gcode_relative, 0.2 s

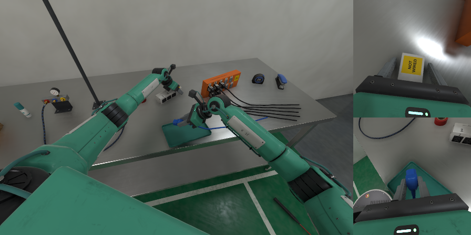R 571 183 86, -6 70 -71, 100 7 -1, 29. L 883 332 22, 56 -25 -79, -43 -90 -1, 80. Camera 131 31 607, 64 26 -73, 37 -93 0

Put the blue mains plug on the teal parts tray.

T1 G91 G1 X0.0 Y0.1 Z0.0 A0.0 B0.0 C0.0 S19.4
T2 G91 G1 X0.0 Y0.1 Z0.0
